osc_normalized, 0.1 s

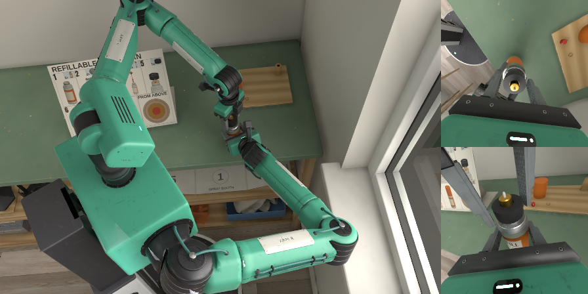R 468 192 93, 10 90 -42, 99 -12 -1, 57. L 469 196 152, 0 0 -100, 93 37 0, 56. Base. Camera 68 -533 1327, 22 48 -85, 84 -54 -8

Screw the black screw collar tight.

[0.000, 0.000, 0.000, 0.000, 0.000, 0.000, 0.14, 0.001, 0.003, 0.001, 0.000, 0.001, 0.314, -0.02, 0.000, 0.000, 0.000]
